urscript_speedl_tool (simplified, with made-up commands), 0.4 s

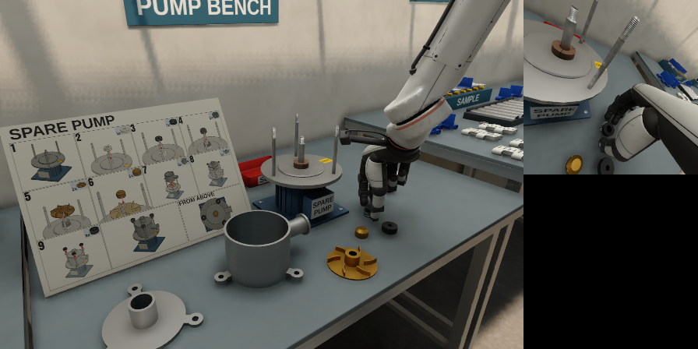R 252 396 705, 1 100 0, 11 0 99, 42, tips 21 35 177, 34 99 178, 9 98 178, -14 57 92, -31 57 80. Base. Camera 426, -1 41 91, 100 1 0

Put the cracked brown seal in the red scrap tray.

speedl(in_tool([0.000, -0.001, -0.013, 0.00, 0.00, 0.00]), a=5)
rq_move(176)
set_thumb([0.000, 0.000, 0.000])
set_index([0.000, 0.000, 0.000])
set_middle([0.000, 0.000, 0.000])
set_ring([0.000, 0.000, 0.000])
set_little([0.002, 0.000, 0.004])
set_base([0.000, 0.000, 0.000])
